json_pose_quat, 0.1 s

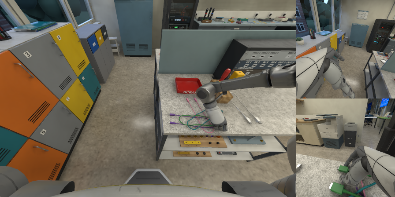R 405 -433 876, -2 -57 -82, -100 6 -1, 19, tips 15 26 134, 16 76 135, 7 47 80, -11 43 72. L 416 423 1368, 32 -56 -77, -86 -50 0, 74, tips 9 10 133, 17 -112 134, 6 -47 80, -11 -43 72. Base. Head 0 48. Camera 132 2 1413, 67 0 -74, 0 -100 0
{"right": {"position": [0.405, -0.433, 0.876], "rotation": [0.214, 0.653, -0.695, 0.210], "gripper": 0.019, "thumb": [0.015, 0.026, 0.134], "index": [0.016, 0.076, 0.135], "middle": [0.007, 0.047, 0.080], "ring": [-0.011, 0.043, 0.072]}, "left": {"position": [0.416, 0.423, 1.368], "rotation": [0.172, 0.815, -0.468, 0.294], "gripper": 0.074, "thumb": [0.009, 0.010, 0.133], "index": [0.017, -0.112, 0.134], "middle": [0.006, -0.047, 0.080], "ring": [-0.011, -0.043, 0.072]}, "base": [0.000, 0.000, 0.000], "head": [0.001, 0.836]}

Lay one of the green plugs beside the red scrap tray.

{"right": {"position": [0.404, -0.434, 0.873], "rotation": [0.216, 0.655, -0.694, 0.206], "gripper": 0.013, "thumb": [0.016, 0.030, 0.134], "index": [0.016, 0.072, 0.135], "middle": [0.007, 0.047, 0.081], "ring": [-0.010, 0.043, 0.071]}, "left": {"position": [0.417, 0.423, 1.368], "rotation": [0.171, 0.815, -0.468, 0.294], "index": [0.017, -0.112, 0.135]}, "head": [0.001, 0.833]}
